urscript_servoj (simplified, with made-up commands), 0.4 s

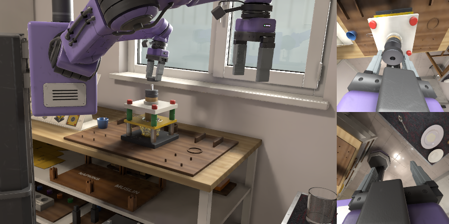R joints 161 65 35 99 -21 -124 66, 450 -400 419, 0 0 -100, 0 -100 0, 94. L joints 104 74 85 108 -29 -128 104, 433 339 299, -17 -7 -98, 37 -93 0, 57. Torso joints 820. Base. Camera 18 -1089 515, 32 92 -24, 95 -31 4
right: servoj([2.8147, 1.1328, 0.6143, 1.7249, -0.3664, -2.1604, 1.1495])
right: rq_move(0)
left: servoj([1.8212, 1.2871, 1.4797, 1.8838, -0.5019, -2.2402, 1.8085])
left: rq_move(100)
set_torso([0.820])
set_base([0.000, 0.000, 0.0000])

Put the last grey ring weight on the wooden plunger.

right: servoj([2.8182, 1.1355, 0.6133, 1.7279, -0.3668, -2.1621, 1.1516])
left: servoj([1.7681, 1.3106, 1.4569, 1.9285, -0.5939, -2.1427, 1.7563])
left: rq_move(128)
